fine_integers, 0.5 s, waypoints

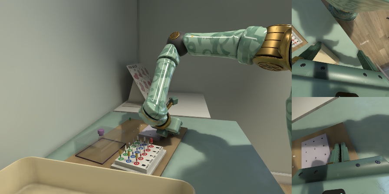R 243 -502 25, -64 -41 -64, -54 84 0, 7. L 285 1 319, 0 0 -100, 0 100 0, 110. Base. Camera 611 65 335, -39 -89 -24, -92 40 0
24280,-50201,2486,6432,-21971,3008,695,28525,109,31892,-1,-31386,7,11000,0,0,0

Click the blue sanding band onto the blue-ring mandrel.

24217,-50154,4800,6319,-22000,2960,5,28499,137,31919,3,-31390,9,11000,4,7,0
